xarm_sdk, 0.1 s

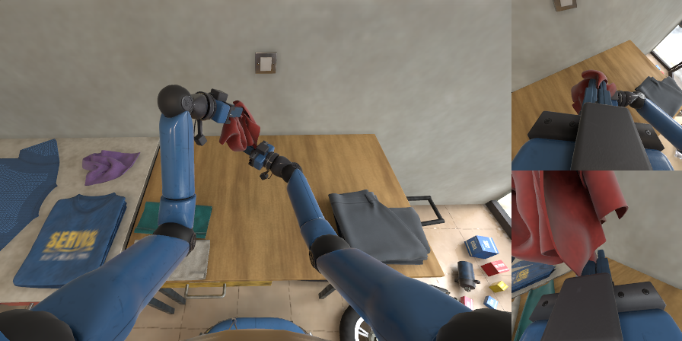R 714 59 1047, 55 83 12, 83 -55 1, 6. L 676 59 1218, 63 -53 -57, -64 -77 0, 6. Base. Head 0 52. Camera 106 0 1650, 62 0 -78, 0 -100 0
right.set_servo_cartesian([713.5, 58.9, 1046.6, 2.6, -83.1, -126.0])
right.set_gripper_position(56)
left.set_servo_cartesian([675.9, 58.6, 1217.7, -179.8, -54.9, -40.1])
left.set_gripper_position(57)
base.move(0.0, 0.0, 0.0)
head.move(-0.1, 51.7)

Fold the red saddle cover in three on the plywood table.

right.set_servo_cartesian([713.9, 52.8, 1049.6, 29.3, -84.3, -152.6])
right.set_gripper_position(48)
left.set_servo_cartesian([676.2, 59.6, 1217.3, -179.8, -54.9, -40.1])
left.set_gripper_position(27)
base.move(0.1, -0.1, 0.0)
head.move(-0.2, 51.7)
